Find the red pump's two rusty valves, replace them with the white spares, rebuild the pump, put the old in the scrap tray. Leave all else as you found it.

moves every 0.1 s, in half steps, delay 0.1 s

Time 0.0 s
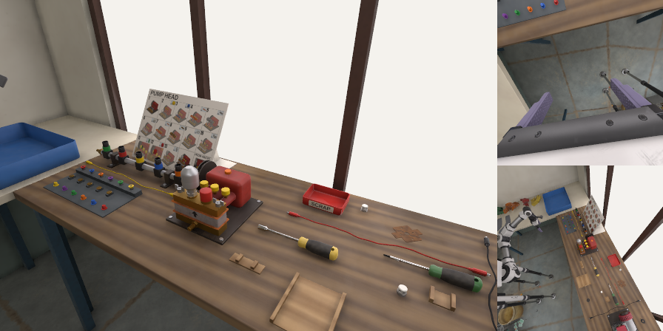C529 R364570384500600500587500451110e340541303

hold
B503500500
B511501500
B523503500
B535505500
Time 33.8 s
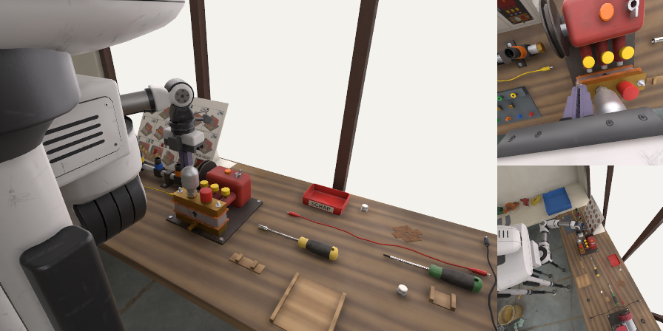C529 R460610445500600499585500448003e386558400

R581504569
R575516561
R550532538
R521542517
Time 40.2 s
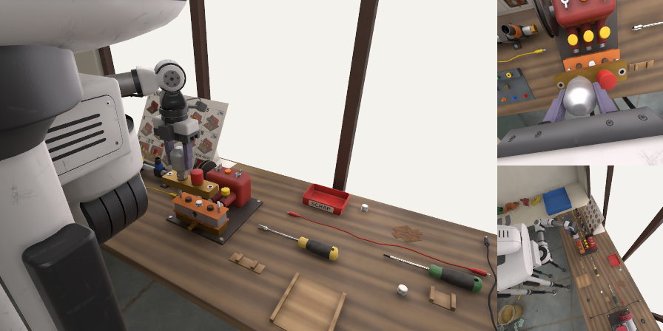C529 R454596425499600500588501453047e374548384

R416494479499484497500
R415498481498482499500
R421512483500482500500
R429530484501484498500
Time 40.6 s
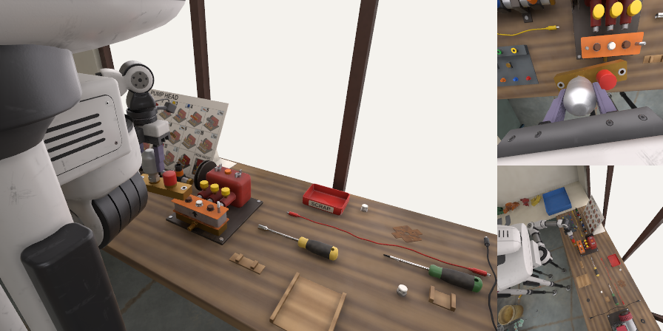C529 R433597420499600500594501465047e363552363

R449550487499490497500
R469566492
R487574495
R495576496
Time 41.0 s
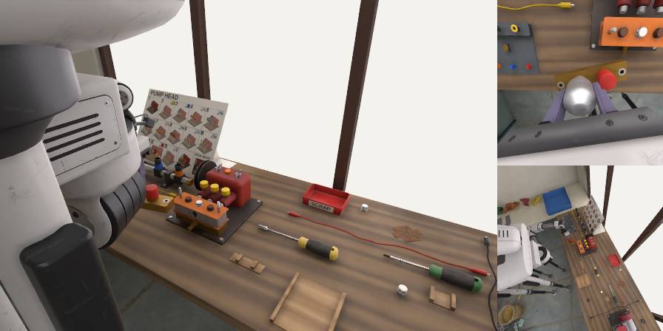C529 R424610418499600500596501471047e360561354

R501572498
R500566500
R500550500
R501532498
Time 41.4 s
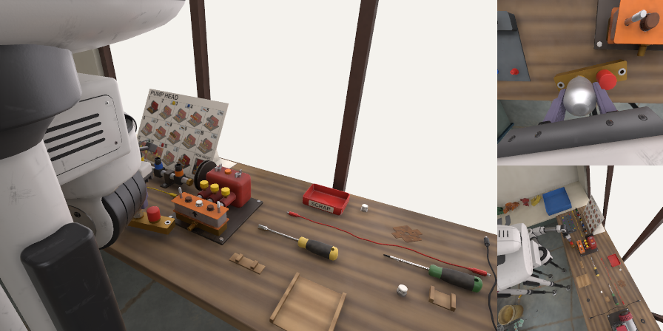C529 R423627418499600500596501471047e361568353

R503510499
R501500498
hold
hold
R500492500500500500500
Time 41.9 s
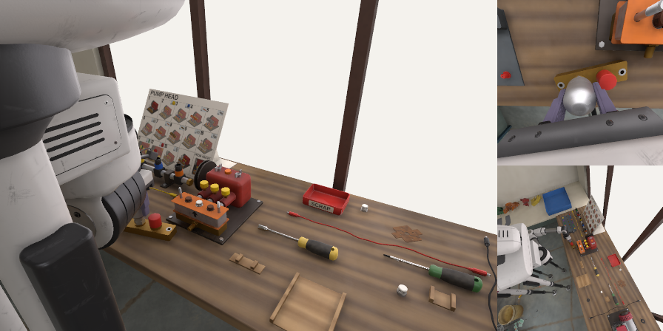C529 R423630418500600500596500471047e361569353

hold
hold
hold
R500500500500500500525
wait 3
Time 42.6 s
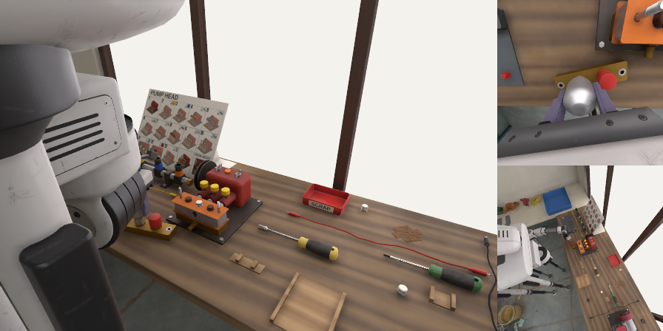C529 R423630418500600500596500471047e361569353

hold
hold
hold
hold
R500490500
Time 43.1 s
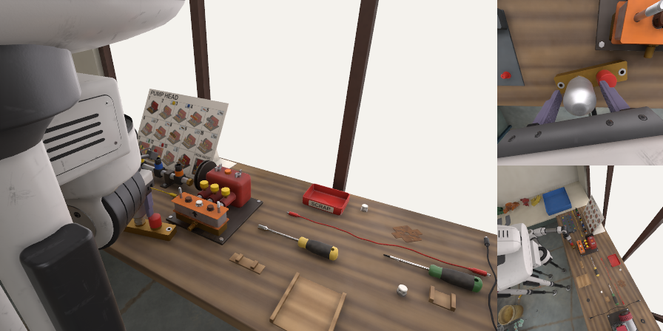C529 R423630418500600500596500471072e361569353

R501466498
R503440497
R507416498
R515404501
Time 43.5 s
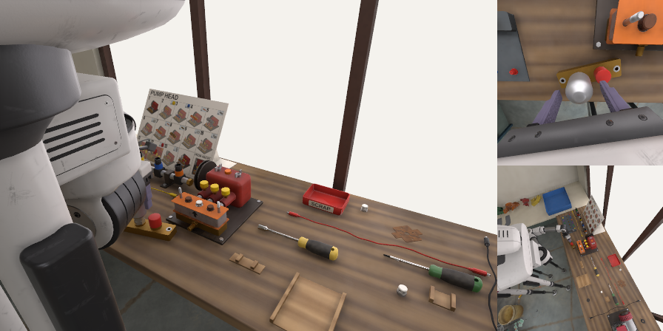C529 R424621418500600500596500471072e360565353

R526402504
R538414506500494500500
R551438507500482500500
R561468508500470500500
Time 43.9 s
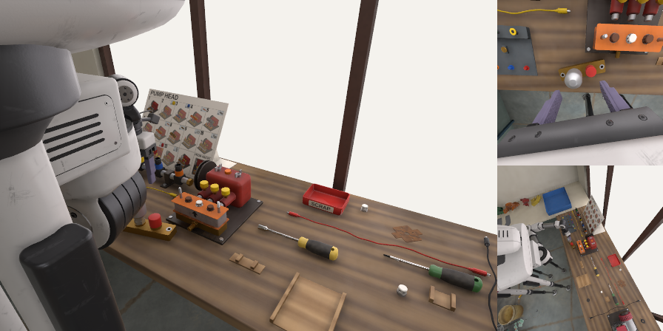C529 R431600419500600500597500477072e363552361

R573498511500466500500
R583520512500466500500
R587538512501466498500
R587548512501468498500
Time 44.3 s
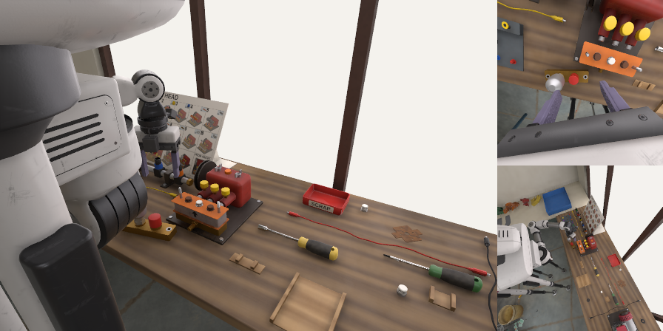C529 R448603421500600500600500501072e370549377

R587552512501468498500e548518582
R579548511500472500500
R558540509501478498500
R536530505501486498500
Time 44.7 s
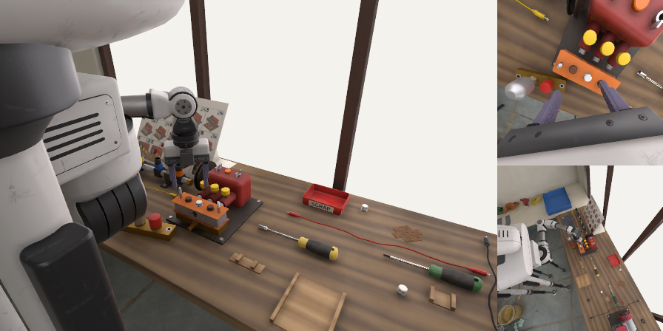C529 R464613423499600500598501521072e380552392

R516518502
R504508501
hold
hold
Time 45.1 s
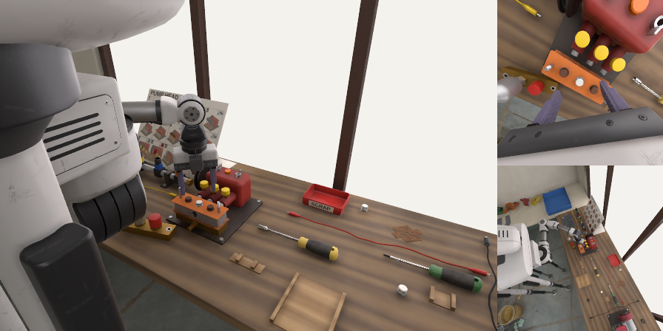C529 R466616423500600500597500524072e381553394

hold
R518502487500500500460
R535506477500500500460
R542524475500500500460
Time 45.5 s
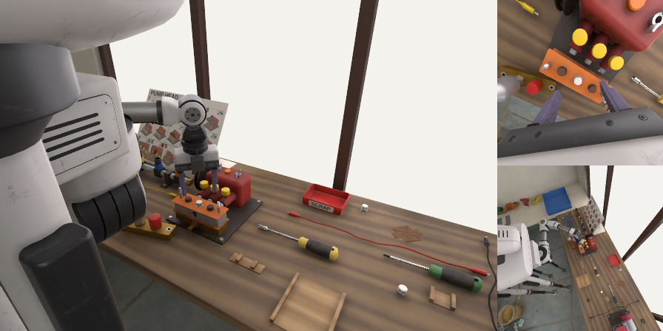C529 R470616421500600500597500524072e383553396

R536540479
R520544486
R507536494500500500469
R501524498
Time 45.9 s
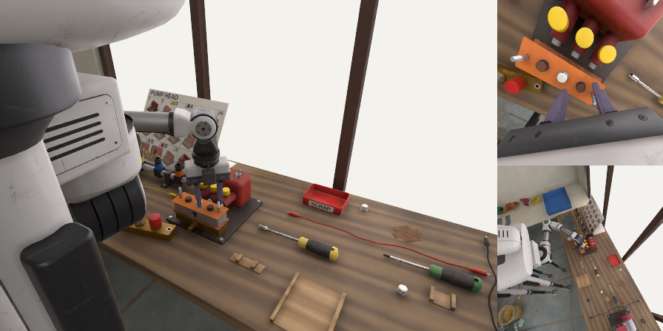C529 R474625418500600500597500524032e386557400

R500512500
hold
hold
hold
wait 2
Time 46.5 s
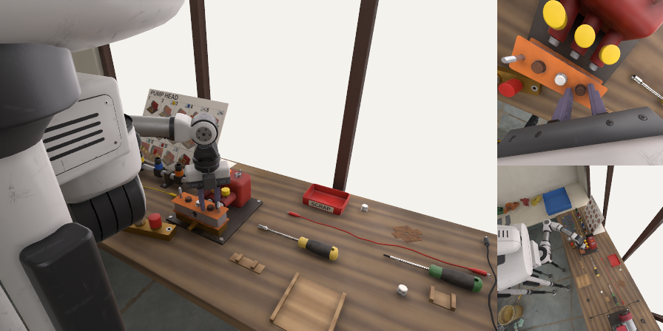C529 R474626418500600500597500524028e386558400

R500500500500500500481
hold
hold
hold
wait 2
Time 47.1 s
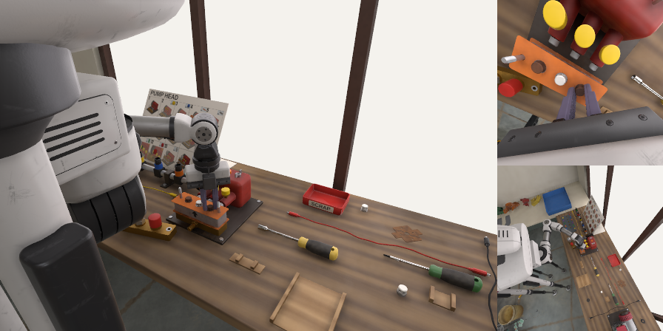C529 R474626418500600500597500524017e386558400

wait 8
R499494502
R500486500
R500480500
R500482500
R500488500
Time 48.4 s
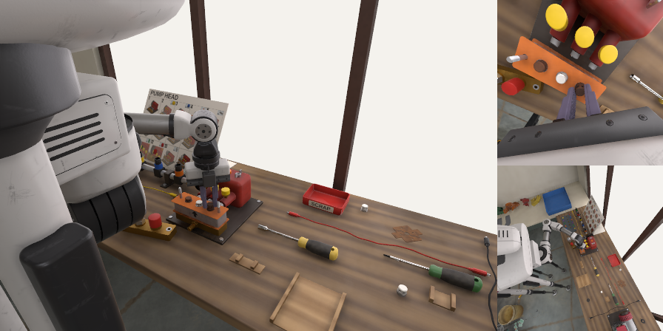C529 R474624418500600500597500524017e386556400

R502494501
hold
R500500500
hold
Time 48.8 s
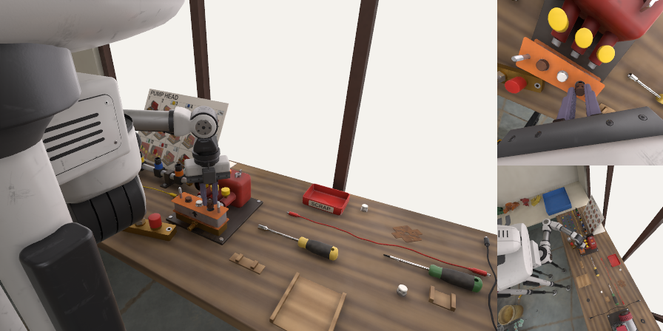C529 R474622418500600500597500524017e386556400

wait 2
R504468500
R513440499
R542444497
R574470496
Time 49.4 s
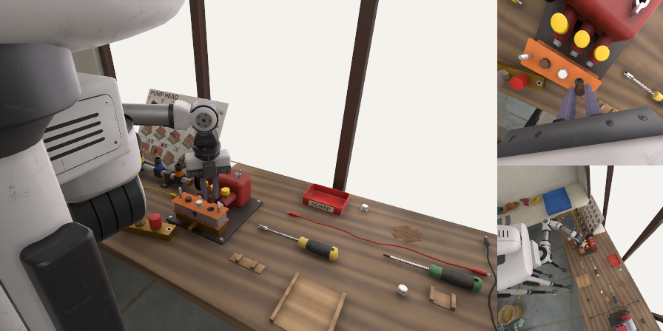C529 R476614418500600500597500524017e389551402

R596502496e584506566
R602526496e593516565
R603536494e599522559
R603538494e600520551
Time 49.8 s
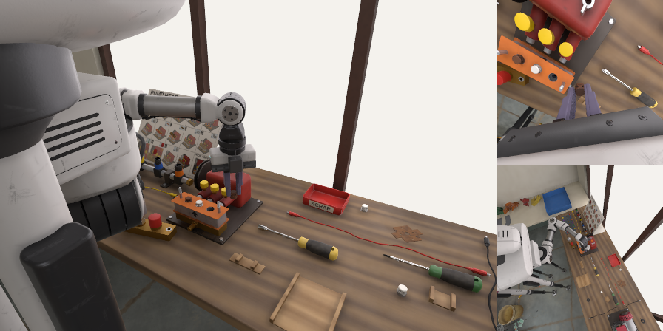C529 R494615417499600500597501524017e404552413

R603538494
R602538496
R602536496
R603536494
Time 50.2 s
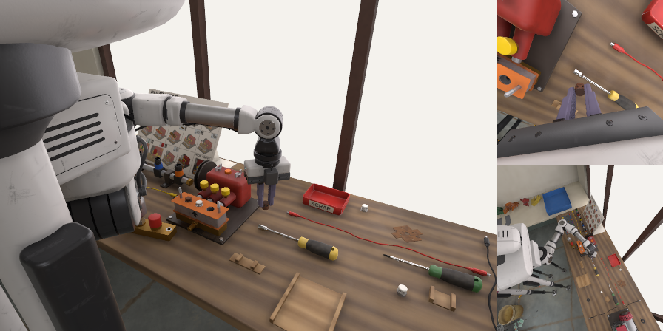C529 R515623416499600500597501524017e426556422

R603538494
R600538495
R594544495
R585548496
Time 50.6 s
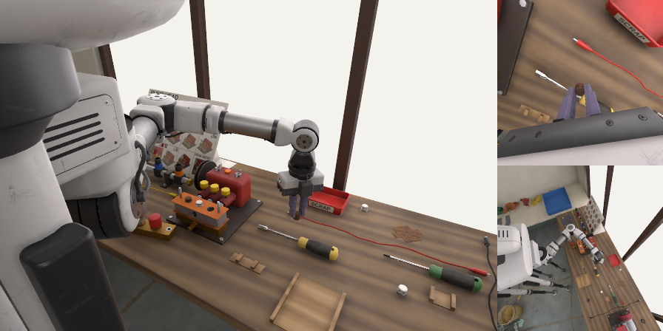C529 R537631414499600500597501524017e448561425

R555552497
R522548500
R501528503
hold
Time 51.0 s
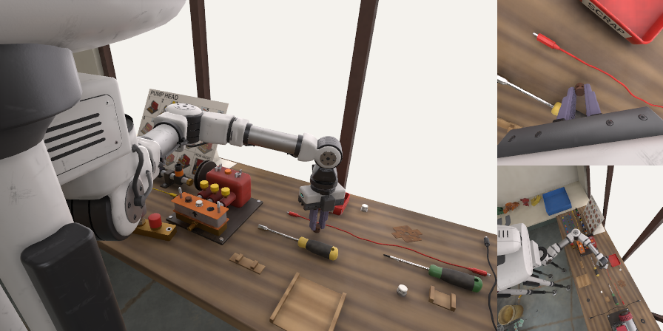C529 R549642413499600500597501524017e461567424

R500502500
R500502500
R500502500501500498513
hold
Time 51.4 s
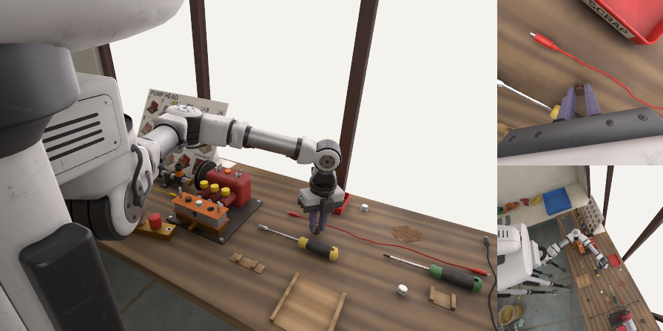C529 R549642414499600500597501524017e461567424

hold
hold
hold
hold
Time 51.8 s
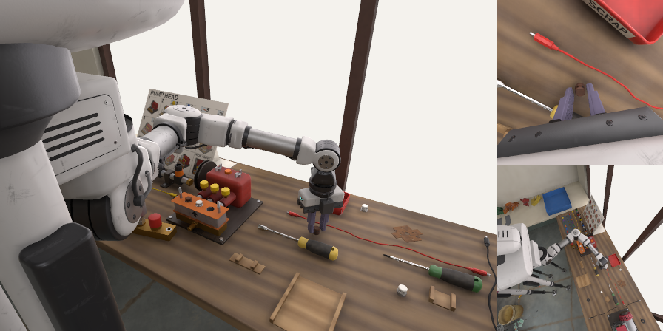C529 R549643414500600500597500524030e460567424

R502494501
R507470505
R518448513500498500500e511480500
R545454532500492500500e538486495
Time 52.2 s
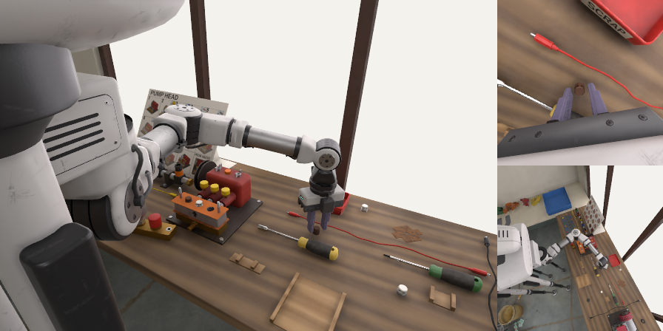C529 R550639414500600500597500524030e461565424

R573476551500486500500e569500488
R587488563499484502500e583502480
R589490564500484500500
R587490563500484500500
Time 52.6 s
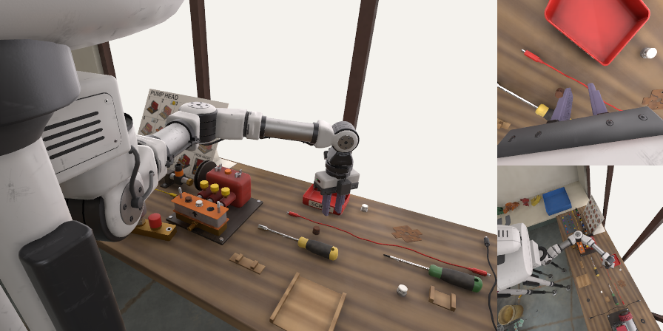C529 R565633425499600500594501534030e478565420

R587490563501484498500
R581494557501484498500
R573496551501486498500
R559506542503488499500
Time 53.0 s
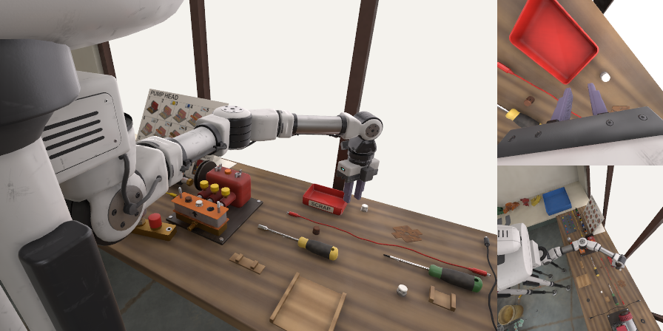C529 R582632437499600499590501544030e499565410

R539526528
R520538516
R507528509
R501512503500498500500
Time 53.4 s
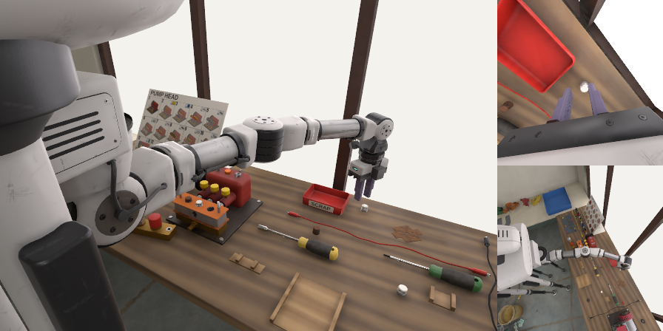C529 R589637443500600500588500548030e510568401

hold
hold
hold
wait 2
R511508489
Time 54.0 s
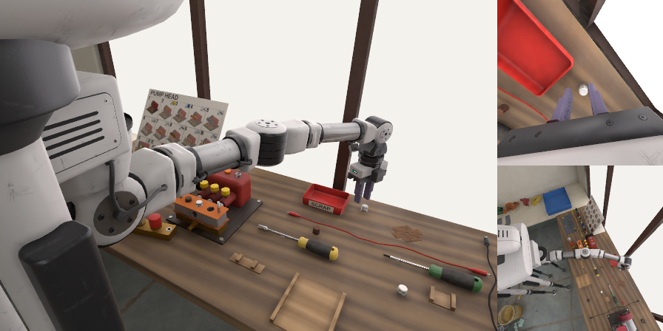C529 R589637443500600500587500549030e510568401

R519516479
R515524482
R507524494
R501516498
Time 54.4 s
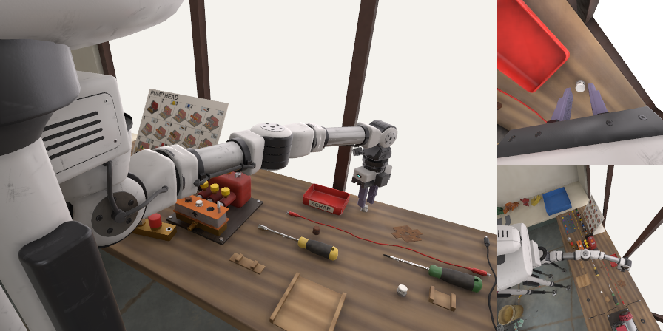C529 R592641440500600500587500549030e513571397

hold
R499500502
hold
hold
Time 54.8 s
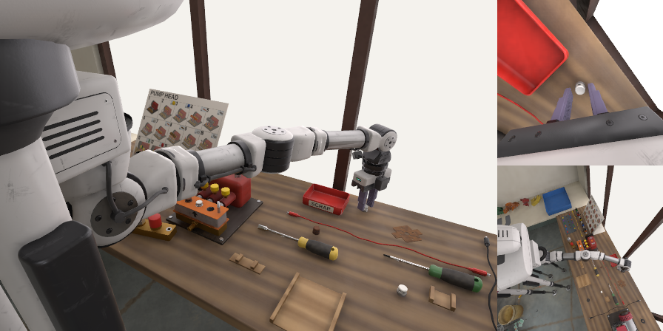C529 R592642440500600500587500549030e514571397

R500500500500500500480
hold
hold
hold
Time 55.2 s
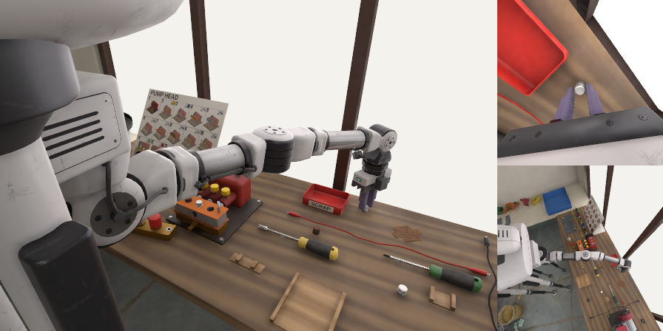C529 R592642440500600500587500549017e514571397

hold
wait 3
R498468499
R492438499
R470436495501502498500
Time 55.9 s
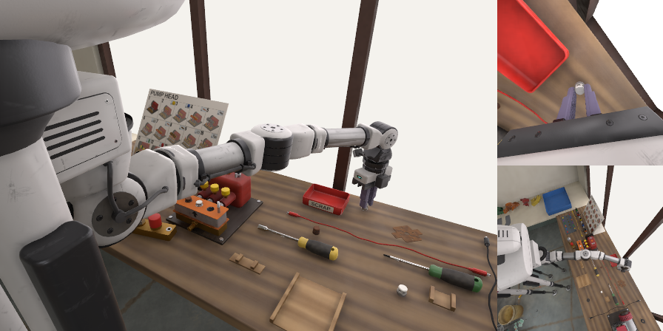C529 R592636440500600500587500549017e511567400

R446454490500504500500
R426468487500506500500
R410474483497506501500
R398480480497506501500
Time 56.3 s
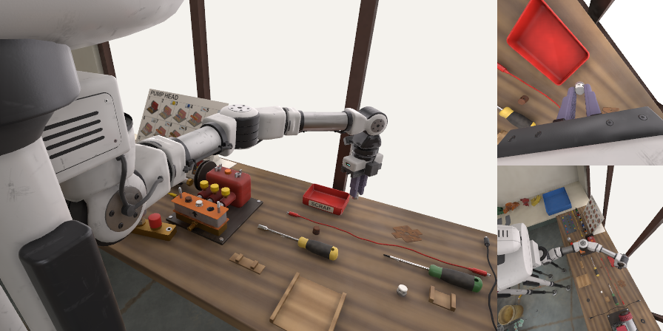C529 R577628437500600501589499545017e489562415

R395482479499506502500
R395484479499508502500
R395484479497508501500
R395482479497506501500
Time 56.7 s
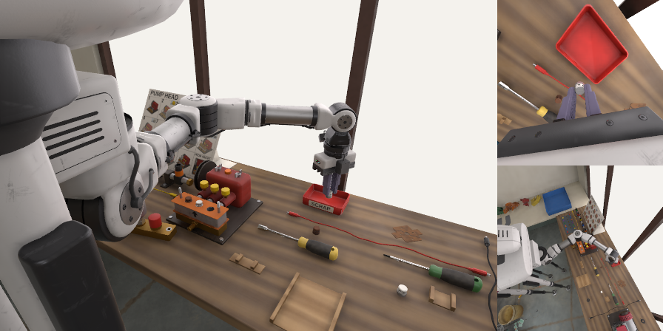C529 R555624433500600500591500541017e465559424

R395480479499506502500
R396482480499506502500
R396482480500506500500
R396482480498508499500
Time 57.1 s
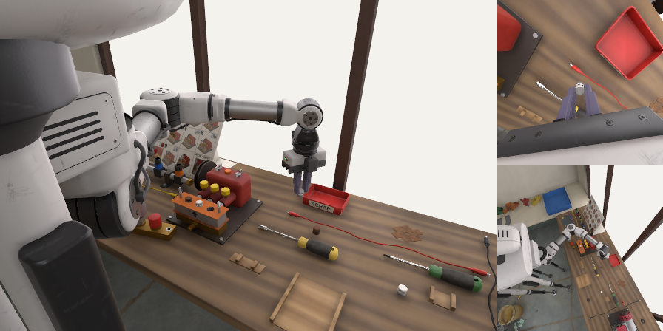C529 R533620429500600501593499537017e443556425

R396482480497508501500
R396482480499506502500
R396482480499506502500e397496472
R396480480499506502500
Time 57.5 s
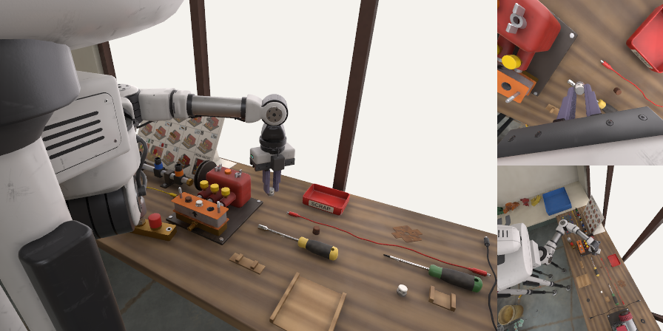C529 R514617425500600501595500533017e426554422

R396482480499508502500
R396482480500508500500
R396482480498506499500
R400494481497506501500
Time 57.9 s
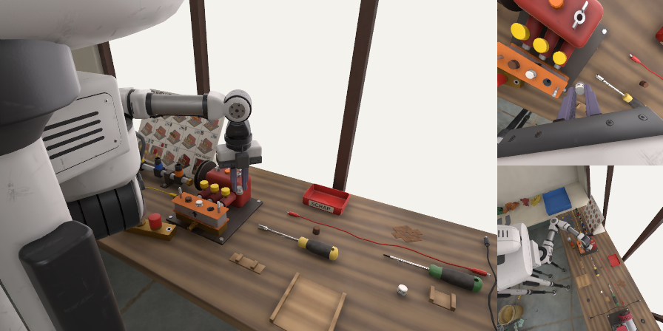C529 R489612420501600500596499527017e399552410

R410518483499506502500
R432542487
R464552495500502500500
R487546499
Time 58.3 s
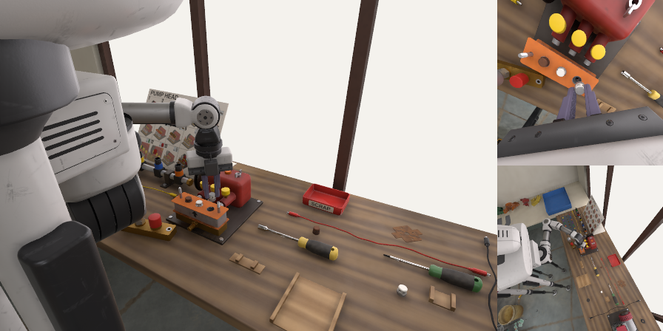C529 R475617418500600500597500524017e387554401

R498526499
R500508500
hold
hold
hold
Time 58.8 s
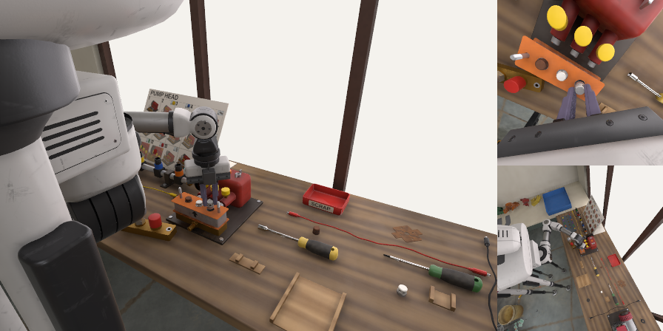C529 R475622418500600500597500524017e386557400

R500502500
hold
R499504502
R499506502
R500510500
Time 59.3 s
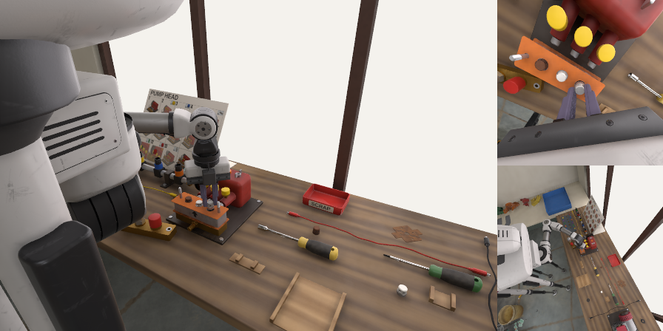C529 R475623418500600500597500524017e386558400

R500510500
R500510500
R500510500
R500510500
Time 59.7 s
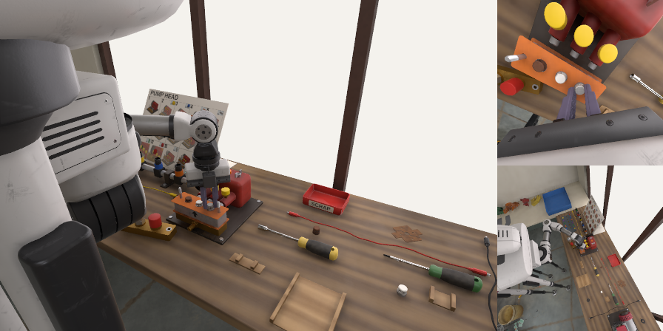C529 R475625418500600500597500524017e386558400

R500508500
R500506500
hold
R500500500
hold
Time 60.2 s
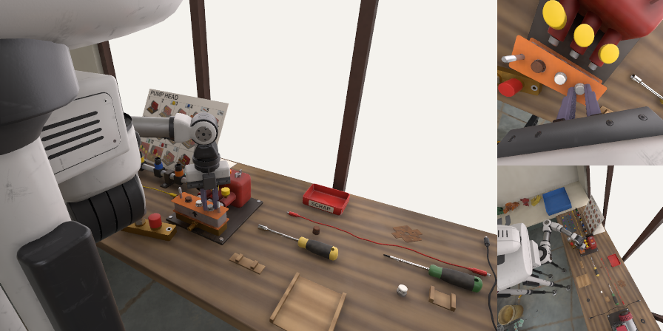C529 R475626418500600500597500524017e386559400

hold
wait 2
R500500500500500500511
hold
hold
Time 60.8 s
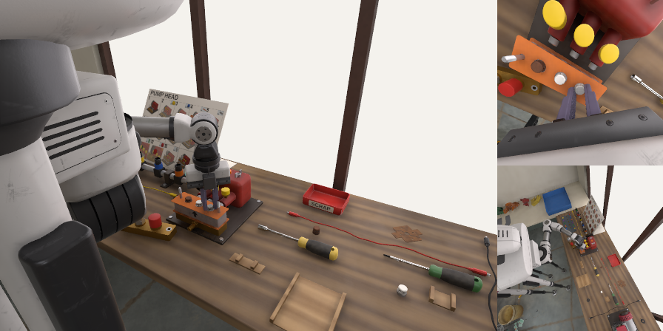C529 R475626418500600500597500524017e386559400

hold
hold
R497484501
R492464505
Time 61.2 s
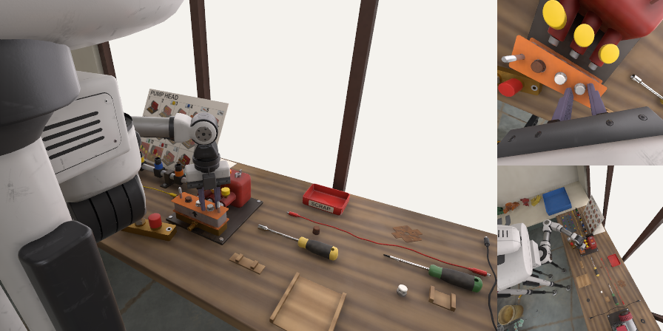C529 R474625418500600500597500524028e386558400

R472464517
R447482531
R431502540
R429512541
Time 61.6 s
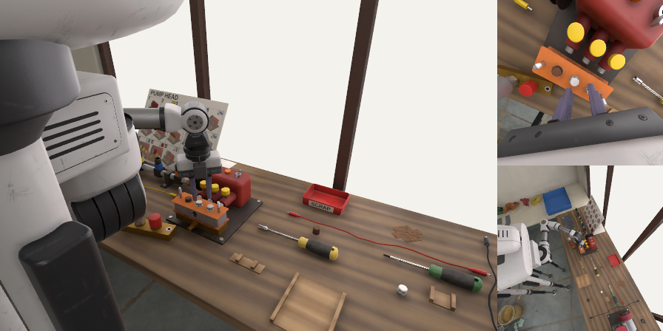C529 R467620423500600500597500524028e382556396

R446522531
R469530518499500502500
R488526508
R499514502
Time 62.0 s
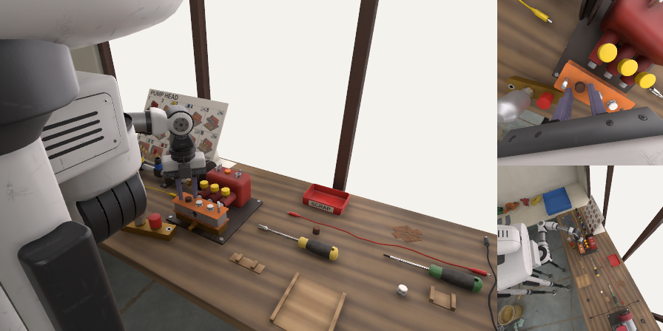C529 R457626428500600500597500524028e376558389

hold
hold
R500500500
hold
hold
R500500500500500500481
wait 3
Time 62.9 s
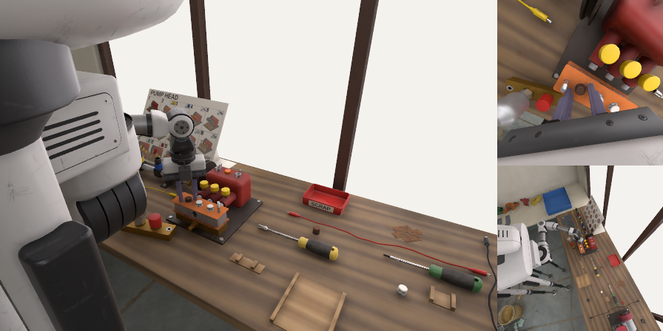C529 R457626428500600500597500524028e377558389

hold
hold
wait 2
R500498500
R500490500
